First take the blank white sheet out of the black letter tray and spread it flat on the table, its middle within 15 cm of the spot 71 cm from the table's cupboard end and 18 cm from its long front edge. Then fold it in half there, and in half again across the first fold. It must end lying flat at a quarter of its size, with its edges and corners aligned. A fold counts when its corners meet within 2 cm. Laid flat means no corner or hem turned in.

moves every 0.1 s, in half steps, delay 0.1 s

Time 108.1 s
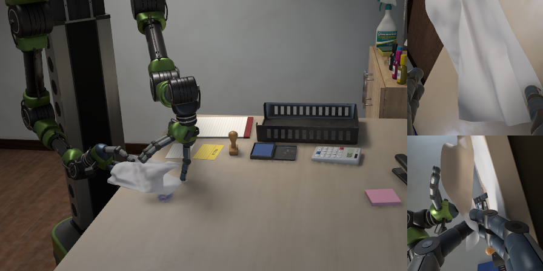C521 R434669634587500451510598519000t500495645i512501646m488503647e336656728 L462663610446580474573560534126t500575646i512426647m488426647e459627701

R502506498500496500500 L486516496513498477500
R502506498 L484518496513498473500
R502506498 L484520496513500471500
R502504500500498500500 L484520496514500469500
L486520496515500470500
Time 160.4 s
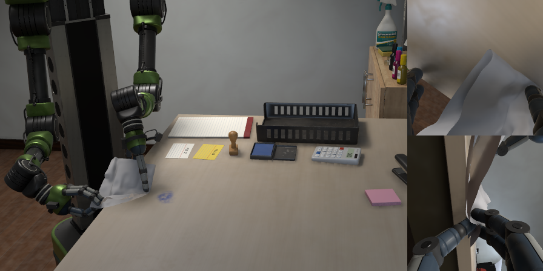C521 R415676585598500479501400507000t500493646i512503647m488503647e353655684 L441673619498600505538506408126t500574646i512426646m488426647e440641715

L500464504t500501500
L500480504t500502499
hold
hold
hold
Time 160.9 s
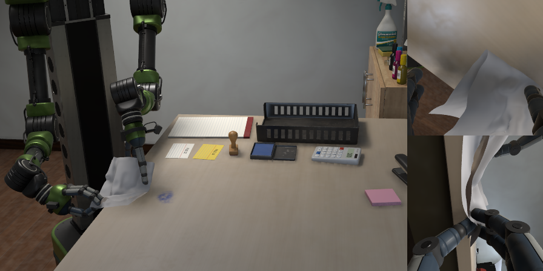C521 R415676585598500479501400507000t500493646i512503647m488503647e353655684 L441667619497600506538507408126t500574646i512426646m488426647e440640713

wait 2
L500482502t500494500i500506500m500505500
L500468502t500487500i500513500m500512500
L500452498498496500500t500488500i500512500m500512500
L500450496498490500500t500489500i500511500m500511500
L501458492498482500500t500488500i500511500m500511500
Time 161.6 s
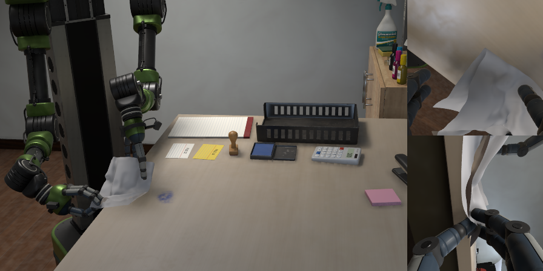C521 R415676585598500479501400507000t500493646i512503647m488503647e353655684 L441663618497600506538506408109t500564646i512438647m488437647e440639712

L499470490500476498500t500488500i500512500m500511500
L499484488500474498500t500489500i500511500m500511500
L500492486498472498500t500489500i500512500m500511500
L500496486498472498500t500488500i500512500m500511500
L500498486498472498500t500488500i500512500m500511500
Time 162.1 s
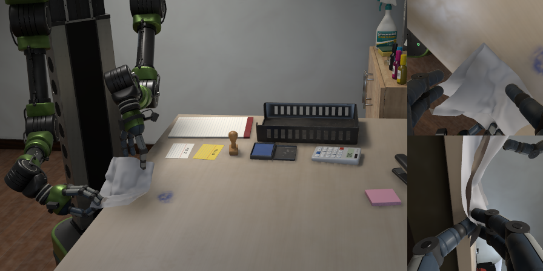C521 R415676585598500479501400507000t500493646i512503647m488503647e353655684 L441657616497600505553505415076t500547646i512454647m488453647e439635707

L500498486498472498500t500499500i500501500m500501500
L500498486498472498500t500494499i500505499m500506499
L500498486496472498500t500499500i500501500m500501500
L499500488498472498500t500493499i500506499m500505499
L500498486498472498500t500499500i500502500m500503500
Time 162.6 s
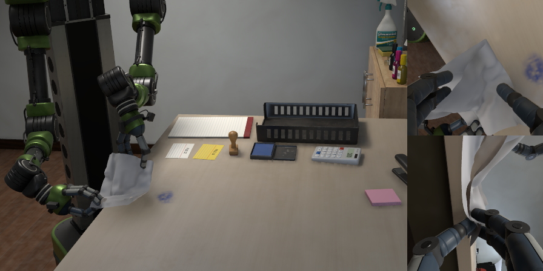C521 R415676585598500479501400507000t500493646i512503647m488503647e353655684 L441657612498600503570504428056t500536645i512464646m488462646e437632704

L500498486498472498500t500496500i500503500m500504500
L500498486496472498500t500501500i500500501m500502500
L502498486496472498500
L501498488498474498500t500502500i500499500
L499498488498474500500
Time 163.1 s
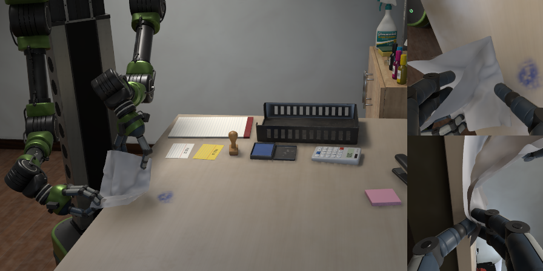C521 R415676585598500478501400507000t500493646i512504647m488503647e353655684 L441657609499600501583501444051t500534645i512466647m488466646e435628700

L499498488498476500500
L499498490498480498500
L501498494498484498500
L500498496500488498500
L500498498500492500500
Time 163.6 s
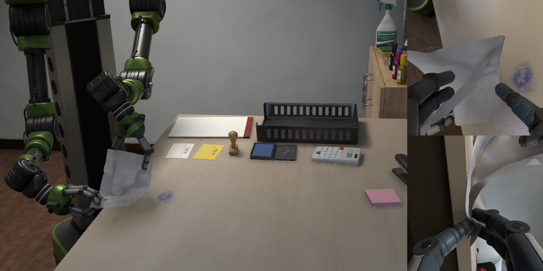C521 R415676585598500479501400507000t500493646i512503647m488503647e353655684 L441657606500600500591500459052t500535645i512466647m488466646e434623696

hold
hold
hold
hold
L502492518
L504484533
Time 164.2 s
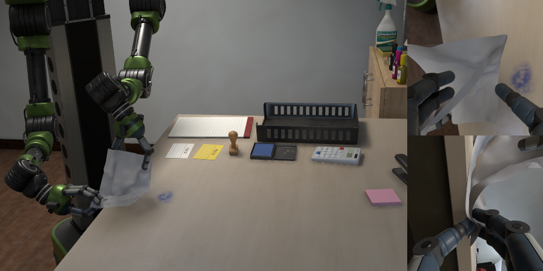C521 R415676585598500479501400507000t500493646i512503647m488503647e353655684 L441657605500600500593500462052t500535645i512466647m488466646e434622695

L506472551
L507460559
L508444557
L507428545
L504420517
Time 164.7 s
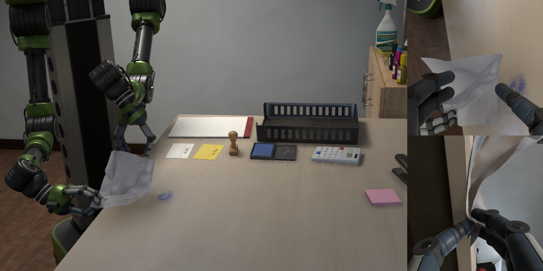C521 R415676585598500479501400507000t500493646i512503647m488503647e353655684 L442650615500600499593500462052t500535645i512466647m488466646e435629701

L501422488
L495442459
L491464441
L491482441
L492490449
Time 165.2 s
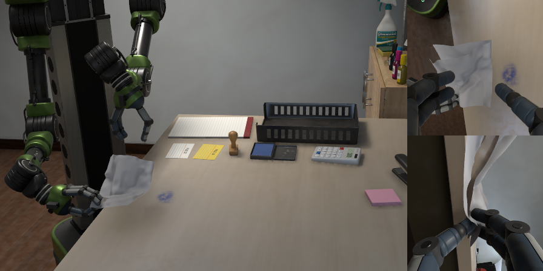C521 R415676585598500479501400507000t500493646i512503647m488503647e353655684 L441637609500600500593500462052t500535645i512466647m488466646e434621694

L495494469
L498496486
hold
hold
hold
L500518502
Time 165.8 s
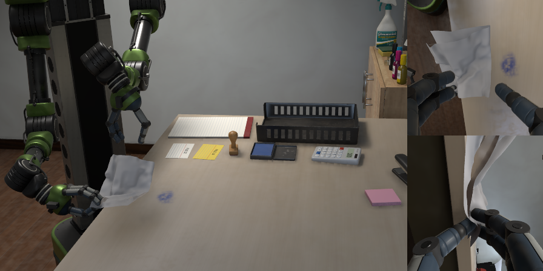C521 R415676585598500479501400507000t500493646i512503647m488503647e353655684 L441636604500600500593500462052t500535645i512466647m488466646e433614690

L500540500
L500564500
L500578500
L500592502
L502600504
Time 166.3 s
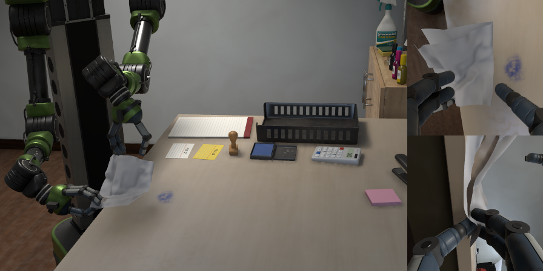C521 R415676585598500479501400507000t500493646i512503647m488503647e353655684 L441647603500600500593500462052t500535645i512466647m488466646e434617691

L501600508
L503594512
L503582512
L503570512
L503554508
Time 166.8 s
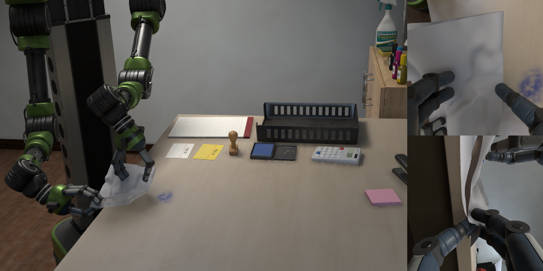C521 R415676585598500479501400507000t500493646i512503647m488503647e353655684 L441668604500600500593500462052t500535645i512466647m488466646e434623696

L501540506
L502524504
hold
hold
hold
Lm500500501
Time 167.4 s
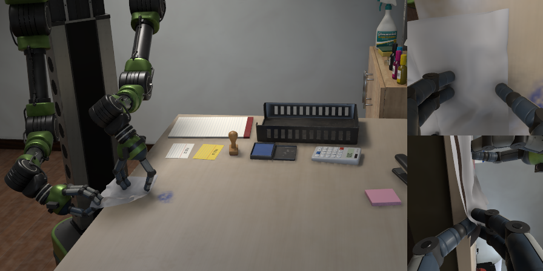C521 R415676585598500479501400507000t500493646i512503647m488503647e353655684 L441674605500600500593500462052t500535646i512466646m488467647e434625698

L500504504t500501501
L500506504
hold
Li500499501
L502504504m500499500
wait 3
R502494504494500501500
R502488504488500503500
R501484506479500504500 Li500498501m500499501
R501478506473500505500 Lt500501500
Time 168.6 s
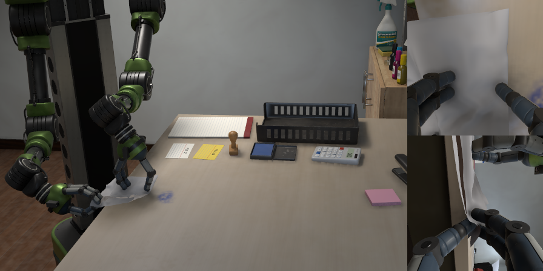C521 R416676585598500478502401511000t500493646i512503647m488503647e353655685 L441674605500600500593500462052t500535646i512466647m488466647e435625698

R501474508467500506500
R503472508463500508500 Lm500498500
R503470510459500509500 Li500498500
R505466513455500509500 Lt500501499
R504466517453500511500
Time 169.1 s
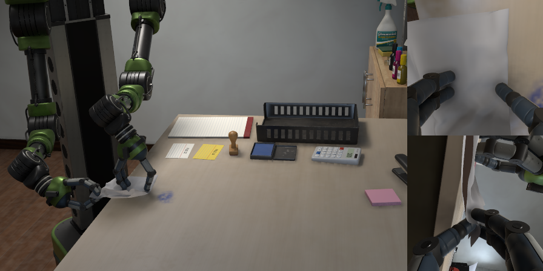C521 R416670586598500479508407536000t500493646i512503647m488504647e352657690 L441674605500600500593500462052t500535646i512466647m488466647e435625698

R504468519453500511500
R504470521453500511500
R504468521453500509500
R505470523453500509500 Lt500500501
R505472525453500509500
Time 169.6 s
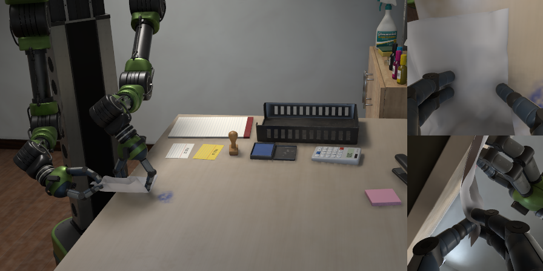C521 R417664590598500479514426566000t500493646i512503647m488504647e352658698 L441674605500600500593500462053t500536645i512466646m488466646e435625698

R507476527453502509500
R507476529451502509500
R507478531451500509500 Lm500500501
R507480531453500509500
R505484529455500509500
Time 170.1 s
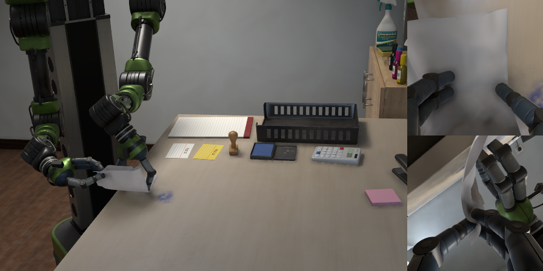C521 R418659596598499479518455588000t500493646i512503647m488504647e351659707 L441674605500600500593500462052t500535645i512466647m488466647e435625698

R505486527459502509500
R505490525463500508500
R505490523469500507500
R504492519475500503500 Lm500500499
R502494514481500504500 Lm500500499
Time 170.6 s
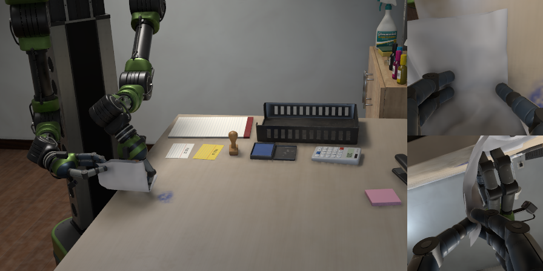C521 R419656601598500479520482596000t500493646i512503647m488504647e349659713 L441674605500600500593500462053t500535646i512466647m488466647e435625698

R501496510488500503500
Lm500500501
hold
hold
Lm500501500
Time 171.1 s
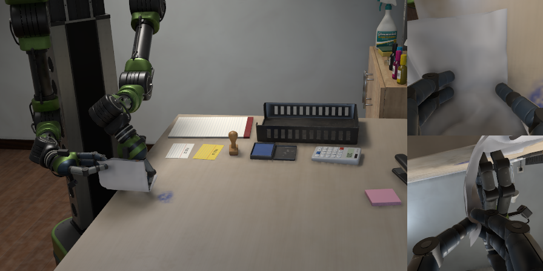C521 R419656602598500479521489597000t500493646i512503647m488504647e349659715 L441674605500600500593500462053t500535645i512466647m488466647e434625698

hold
L501494506i500499500
L503488512
L505484525
L509482541i500501500
L512486558
L514490568
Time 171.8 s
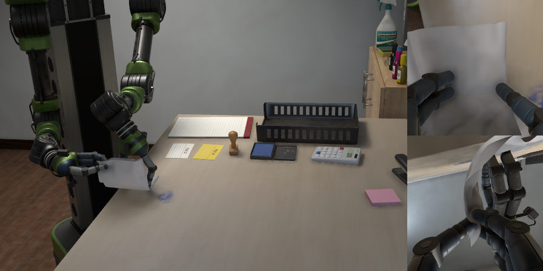C521 R419656602598500479521489597000t500493646i512503647m488504647e349659715 L442672610500600500593500462053t500536646i512465647m488466647e435628700

L516496570
L515500566
L512506556
L510514539
L505516525
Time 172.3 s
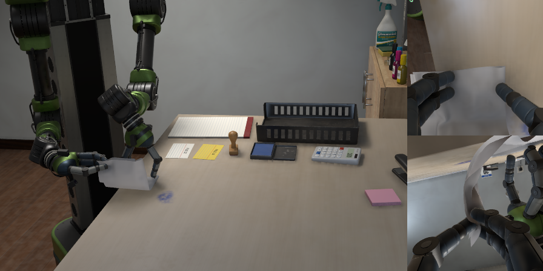C521 R419656602598500479521489597000t500493646i512503647m488504647e349659715 L445672623500600500593500462053t500536646i512466647m488466647e437639712

hold
L501504506
hold
Lt500499500
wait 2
L501496506
L503494510
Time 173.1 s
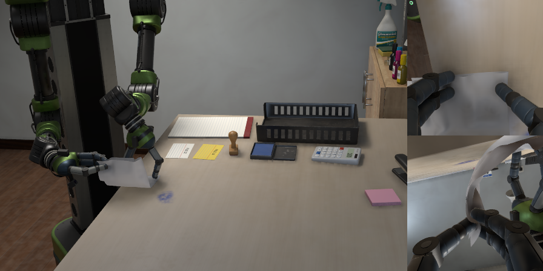C521 R419656602598500479521489597000t500493646i512503647m488504647e349659715 L445674625500600500593500462052t500535646i512466647m488466647e437641714

L502500514
L503508512
hold
hold
L502502504t500501500
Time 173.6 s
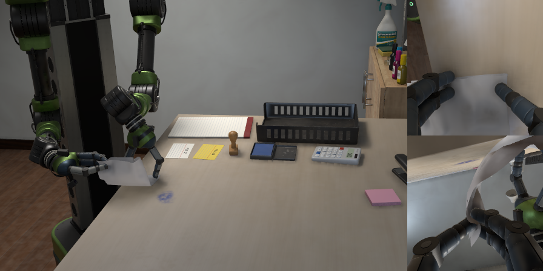C521 R419656602598500479521489597000t500493646i512503647m488504647e349659715 L445674627500600500593500462052t500535646i512466647m488466646e437642716

hold
Lm500499500
hold
L502504502
hold
L502506504
Lt500501500
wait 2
R503496508494500501500 Lm500499501
R504496515488500503500
R505496523481500504500
R505496529477500504500
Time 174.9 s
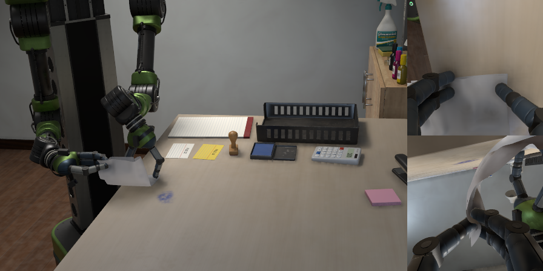C521 R419656603598500479521492598000t500493646i512503647m488504647e349659716 L445674627500600500593500462052t500535645i512466647m488466646e437642716

R508496535471500505500
R510496539465500506500 Lt500502500
R510500539461500510500
R508502535457500509500
R508506535454500511500
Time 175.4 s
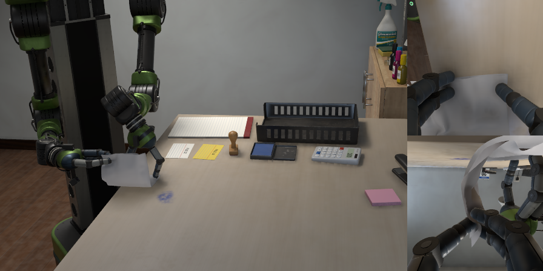C521 R421655610598499480520514597000t500493646i512503647m488504647e347658722 L445674627500600500593500462052t500535645i512466647m488466647e438642716

R506508533455500509500
R506510533455500509500
R505512531455500509500
R505512527457500509500 Lm500498501
R505512525461500508500
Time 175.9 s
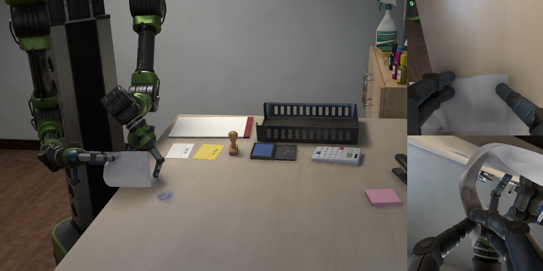C521 R422657617598500480518546587000t500493646i512503647m488504647e345658726 L445674627500600500593500462052t500535645i512466647m488466647e438642716

R506510521465500506500 Lt500501501
R506510519471500507500i500486493
R504508515475500505500
R503506512481500504500
Lt500501500
